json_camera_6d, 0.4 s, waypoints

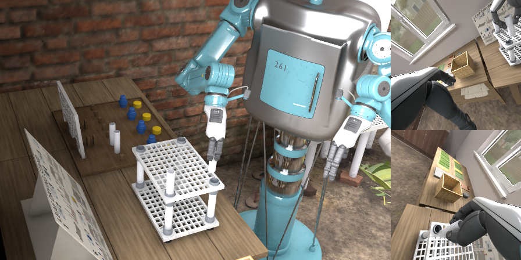R 55 67 1353, -8 80 59, -11 58 -81, 15, tips 15 29 124, 21 59 125, 4 58 125. L 377 91 1280, -7 85 53, 58 -40 71, 96, tips 15 12 123, 21 -106 124, 4 -106 125. Base. Camera 1037, 7 -85 -53
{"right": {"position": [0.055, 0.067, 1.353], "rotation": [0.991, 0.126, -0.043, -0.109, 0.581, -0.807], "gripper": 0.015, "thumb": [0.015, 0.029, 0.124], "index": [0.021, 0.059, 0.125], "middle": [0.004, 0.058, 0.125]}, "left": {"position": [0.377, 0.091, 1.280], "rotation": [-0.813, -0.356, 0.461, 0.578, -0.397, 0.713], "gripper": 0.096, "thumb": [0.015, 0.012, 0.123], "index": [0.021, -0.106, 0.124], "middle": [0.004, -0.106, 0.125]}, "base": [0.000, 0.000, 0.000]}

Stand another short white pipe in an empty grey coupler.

{"right": {"position": [0.063, 0.089, 1.351], "rotation": [0.993, 0.112, -0.029, -0.089, 0.578, -0.812], "gripper": 0.000, "thumb": [0.015, 0.034, 0.123], "index": [0.021, 0.055, 0.124], "middle": [0.005, 0.057, 0.125]}, "left": {"position": [0.377, 0.091, 1.280], "rotation": [-0.812, -0.357, 0.461, 0.579, -0.397, 0.712], "gripper": 0.096, "thumb": [0.015, 0.012, 0.123], "index": [0.021, -0.106, 0.124], "middle": [0.004, -0.106, 0.125]}, "base": [0.000, 0.000, 0.000]}
